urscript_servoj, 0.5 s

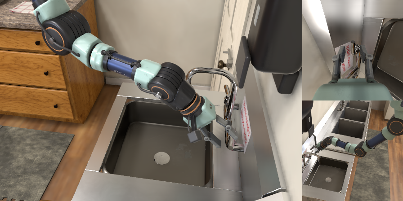R joints 19 25 60 19 -44 -119, 621 -158 1028, 70 0 -71, -71 -2 -70, 42. Torso joints 517. Base. Camera 511 -698 1572, -13 77 -63, 99 17 0
servoj([0.3327, 0.4399, 1.0536, 0.3359, -0.7738, -2.0810])
rq_move(142)
set_torso([0.517])
set_base([0.000, 0.000, 0.0000])

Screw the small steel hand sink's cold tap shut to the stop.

servoj([0.3854, 0.2352, 1.5799, 0.3044, -1.0950, -2.0170])
